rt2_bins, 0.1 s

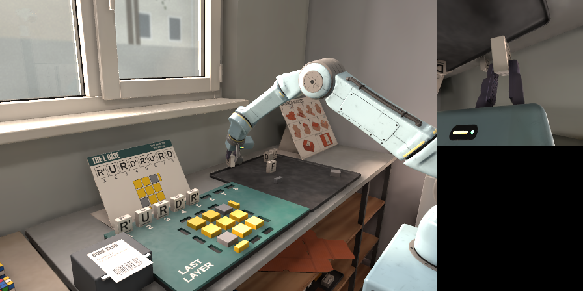R 788 -60 91, 51 -23 -83, 41 91 0, 18. Camera 40 817 445, 65 -71 -26, -73 -68 1

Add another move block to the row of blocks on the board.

0 124 136 129 128 128 146 255
